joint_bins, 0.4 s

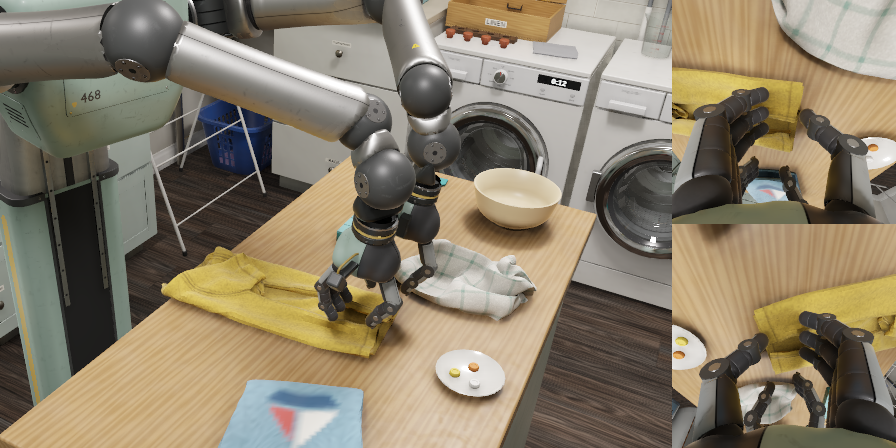R joints 109 -14 -137 53 -54 54 -29, 609 51 73, -16 6 -99, -96 -23 14, 34, tips 0 -27 145, 23 25 147, 0 25 147, -23 25 147. L joints 105 28 -115 82 -70 25 -18, 588 168 62, -10 -14 -99, 94 31 -14, 34, tips 0 27 145, 23 -25 147, 0 -25 147, -23 -25 147. Torso joints 743. Base. Camera 1120 -639 708, -55 67 -50, 75 65 6

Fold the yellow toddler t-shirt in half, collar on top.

120 114 106 100 139 153 114 69 128 128 128 128 128 128 128 128 128 128 128 128 128 128 128 128 128 128 128 69 128 128 128 128 128 128 128 128 128 128 128 128 128 128 128 128
